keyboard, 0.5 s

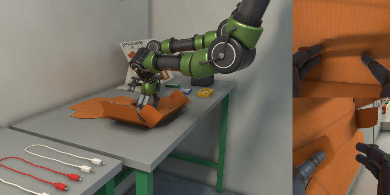R -51 324 1183, -57 61 -54, -45 -79 -42, 55, tips 0 -38 146, 12 34 147, -12 34 146. L 7 367 1042, -7 100 3, 52 1 85, 74, tips 0 46 145, 12 -44 147, -12 -46 146. Base. Camera 387, 0 28 96, 100 1 0

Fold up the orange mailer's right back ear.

R> d5 r17 w6 z2 L> x18 thumb 0 -2 0 middle 0 1 0
